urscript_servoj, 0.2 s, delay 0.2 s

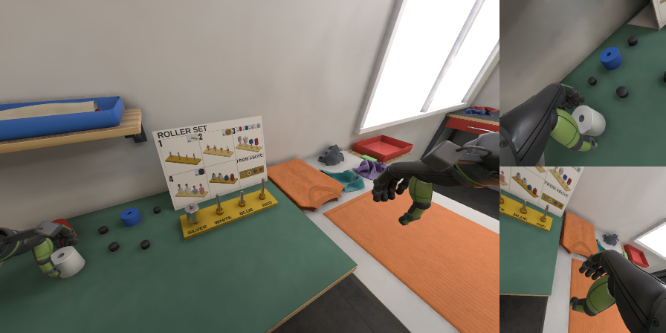R joints 89 76 -50 127 -93 95 -136, 378 -299 231, -1 0 -100, 100 9 -1, 49, tips 14 15 124, 21 79 125, 4 79 125, -13 80 122, -28 81 110. L joints 117 105 -115 120 61 -66 42, 375 492 55, 1 0 -100, -93 -37 -1, 73, tips 15 -3 125, 21 -91 126, 4 -91 125, -13 -92 122, -27 -90 109. Torso joints 352. Base. Head 0 32. Camera 110 1 495, 85 0 -52, 0 -100 0
servoj([1.5448, 1.3345, -0.8645, 2.2231, -1.6159, 1.6651, -2.3745]) # right
rq_move(124) # right
set_thumb([0.014, 0.015, 0.124]) # right
set_index([0.021, 0.079, 0.125]) # right
set_middle([0.004, 0.079, 0.125]) # right
set_ring([-0.013, 0.080, 0.122]) # right
set_little([-0.028, 0.081, 0.110]) # right
servoj([2.0500, 1.8340, -1.9988, 2.0972, 1.0649, -1.1564, 0.7394]) # left
rq_move(60) # left
set_thumb([0.015, -0.003, 0.125]) # left
set_index([0.021, -0.091, 0.126]) # left
set_middle([0.004, -0.091, 0.125]) # left
set_ring([-0.013, -0.092, 0.122]) # left
set_little([-0.027, -0.090, 0.109]) # left
set_torso([0.352])
set_base([0.000, 0.000, 0.0000])
set_head([0.0026, 0.5501])

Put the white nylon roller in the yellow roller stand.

rq_move(123) # right
set_thumb([0.015, 0.014, 0.124]) # right
servoj([2.0416, 1.8350, -2.0081, 2.0951, 1.0546, -1.1397, 0.7456]) # left
rq_move(64) # left
set_thumb([0.015, -0.004, 0.125]) # left
set_index([0.021, -0.089, 0.126]) # left
set_middle([0.004, -0.089, 0.125]) # left
set_ring([-0.013, -0.090, 0.122]) # left
set_little([-0.028, -0.090, 0.108]) # left
set_head([0.0055, 0.5508])
